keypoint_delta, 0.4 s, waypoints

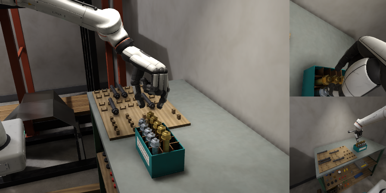R 11 376 817, -2 97 -23, 98 -3 -21, 21, tips 21 37 176, 22 97 178, 9 62 105, -14 57 94, -30 55 85. Base. Camera 553, -1 40 92, 100 3 0

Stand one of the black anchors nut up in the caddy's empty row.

R500439500504500498496500500t500500500i500499500m500500500r500500500l500500500 B500500500
